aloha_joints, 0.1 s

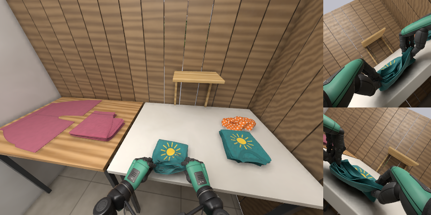R joints 28 51 -76 124 -53 -52 99, 422 -42 843, 63 26 -73, 70 21 68, 1, tips 17 37 125, 21 54 127, 4 52 127, -12 47 122, -27 49 109. L joints -23 38 -23 129 -54 -18 77, 397 104 844, 63 -27 -73, -69 24 -69, 0, tips 14 -42 123, 22 -53 126, 5 -47 123, -13 -47 122, -28 -49 109. Torso joints 267. Base. Camera 136 14 1342, 83 13 -54, 15 -99 -2
[-0.400, 0.671, -0.401, 2.252, -0.942, -0.320, 1.339, 0.00, 0.014, -0.042, 0.123, 0.022, -0.053, 0.126, 0.005, -0.047, 0.123, -0.013, -0.047, 0.122, -0.028, -0.049, 0.109, 0.488, 0.886, -1.334, 2.157, -0.919, -0.909, 1.721, 0.01, 0.017, 0.037, 0.125, 0.021, 0.054, 0.127, 0.004, 0.052, 0.127, -0.012, 0.047, 0.122, -0.027, 0.049, 0.109, 0.267, 0.000, 0.000, 0.000]

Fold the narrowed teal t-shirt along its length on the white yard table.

[-0.461, 0.600, -0.359, 2.242, -1.040, -0.252, 1.370, 0.00, 0.020, -0.076, 0.104, 0.018, -0.026, 0.114, 0.005, -0.041, 0.120, -0.012, -0.047, 0.122, -0.028, -0.049, 0.109, 0.466, 0.885, -1.342, 2.149, -0.982, -0.917, 1.752, 0.00, 0.021, 0.076, 0.103, 0.019, 0.028, 0.114, 0.005, 0.036, 0.119, -0.013, 0.047, 0.122, -0.027, 0.049, 0.109, 0.267, 0.000, 0.000, 0.000]
